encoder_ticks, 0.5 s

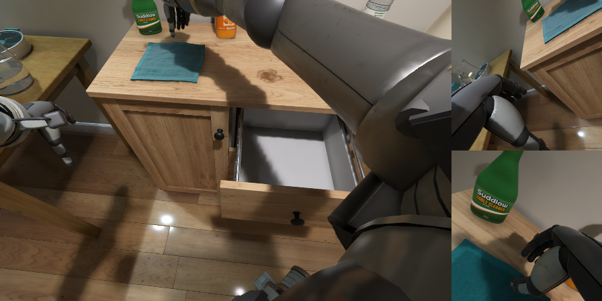R joints 116 27 -74 36 50 -63 59, 928 -345 860, 8 10 -99, 74 -67 -1, 33, tips 13 16 105, 18 62 105, 3 62 105, -10 63 102, -23 64 92. L joints 86 29 -51 118 35 -92 44, 678 40 870, 4 -1 -100, -95 30 -4, 81, tips 13 10 103, 18 -89 104, 3 -89 105, -11 -90 102, -24 -88 86. Torso joints 113. Camera 306 -44 1184, 43 -35 -83, -63 -77 0
3365,2356,1206,2460,2612,1335,2718,33,13,16,105,18,62,105,3,62,105,-10,63,102,-23,64,92,3026,2374,1468,3388,2441,998,2553,81,13,10,103,18,-89,104,3,-89,105,-11,-90,102,-24,-88,86,113

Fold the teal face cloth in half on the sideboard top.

3360,2337,1210,2417,2611,1365,2709,33,13,16,104,18,62,105,3,62,105,-10,63,102,-23,64,92,3025,2374,1468,3387,2442,999,2553,81,13,10,103,18,-89,104,3,-89,105,-11,-90,102,-24,-88,86,113
